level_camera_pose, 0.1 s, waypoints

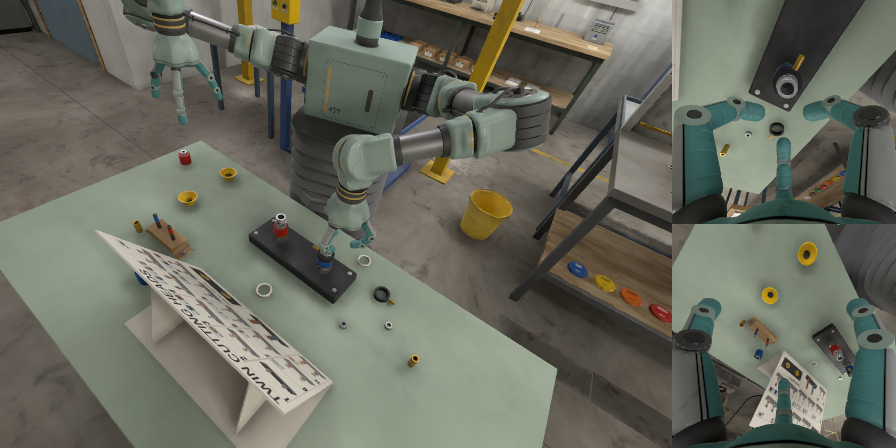R -311 375 733, 0 100 0, 96 0 -29, 142, tips 0 -82 147, 71 41 147, -71 41 147. L 81 542 473, -1 100 0, -37 0 93, 46, tips 0 31 132, 27 -16 132, -27 -16 132. Base. Camera 685, 10 71 70, 99 -13 0
R422594433500600500596500471142t500500500i500500500m500500500 L520636368499600500463500593046t500500500i500500500m500500500 B500500500

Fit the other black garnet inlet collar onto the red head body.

L528638366499600500424500565045i500501500
